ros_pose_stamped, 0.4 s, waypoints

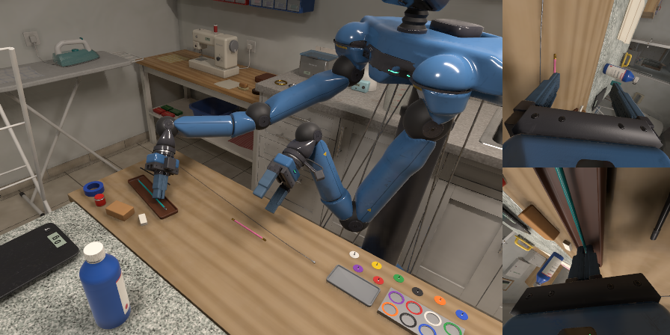R 779 7 875, 21 70 -68, -73 -36 -59, 4. L 495 205 964, 66 49 -57, 45 34 82, 94. Camera 718 875 1517, -22 -81 -54, -97 24 4
right_pose: {position: {x: 0.7790, y: 0.0074, z: 0.8751}, orientation: {x: -0.821, y: 0.410, z: 0.070, w: 0.393}}
right_gripper: {position: 0.0041}
left_pose: {position: {x: 0.4952, y: 0.2050, z: 0.9644}, orientation: {x: 0.399, y: 0.790, z: 0.416, w: 0.210}}
left_gripper: {position: 0.0940}

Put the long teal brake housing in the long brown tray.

right_pose: {position: {x: 0.7801, y: 0.0082, z: 0.8783}, orientation: {x: -0.821, y: 0.410, z: 0.070, w: 0.392}}
right_gripper: {position: 0.0191}
left_pose: {position: {x: 0.4954, y: 0.2050, z: 0.9642}, orientation: {x: 0.399, y: 0.790, z: 0.416, w: 0.210}}
